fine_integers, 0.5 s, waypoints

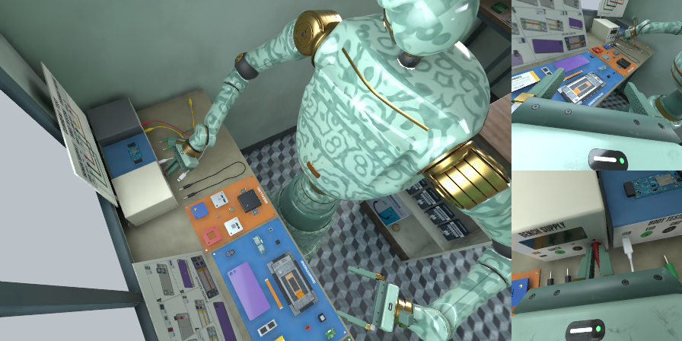R 523 -328 45, 78 -4 -62, -5 -100 0, 10. L 264 329 176, 54 -79 -29, -82 -58 3, 110. Base. Camera 536 181 961, -29 -34 -90, -84 54 7
52261,-32789,4471,28042,-718,13525,1009,26412,32942,17605,19214,-9658,13928,11000,0,0,0

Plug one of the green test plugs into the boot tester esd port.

51686,-32673,5052,27951,-712,13719,2209,26342,32965,17613,19208,-9658,13944,11000,14,-6,3
